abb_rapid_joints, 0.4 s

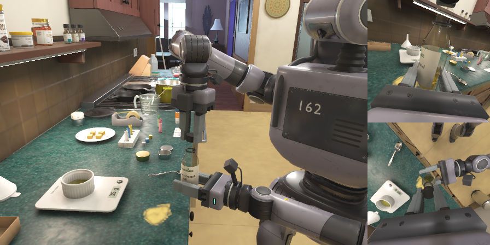R joints -54 138 70 102 -64 90 -138, 420 -209 216, 0 -1 -100, -25 97 -1, 27. L joints 51 3 -83 84 -39 -9 -90, 428 -228 85, 35 -94 0, -94 -35 0, 50. Torso joints 420. Camera 858 239 468, -64 -70 -33, -74 67 2
T_ROB_R: MoveAbsJ [-54.2,138.3,70.3,102.4,-64.0,90.4,-138.2], vmax, fine, tool0;
T_ROB_R: g_MoveTo 26.6;
T_ROB_L: MoveAbsJ [51.1,2.9,-82.9,83.9,-38.9,-8.9,-90.0], vmax, fine, tool0;
T_ROB_L: g_MoveTo 49.5;
Set_torso [419.9];

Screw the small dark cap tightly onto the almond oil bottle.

T_ROB_R: MoveAbsJ [-53.9,138.2,66.9,104.0,-64.6,86.9,-138.2], vmax, fine, tool0;
T_ROB_R: g_MoveTo 0.0;
T_ROB_L: MoveAbsJ [50.8,2.8,-82.8,83.8,-39.2,-8.8,-90.0], vmax, fine, tool0;
T_ROB_L: g_MoveTo 39.7;
Set_torso [421.1];
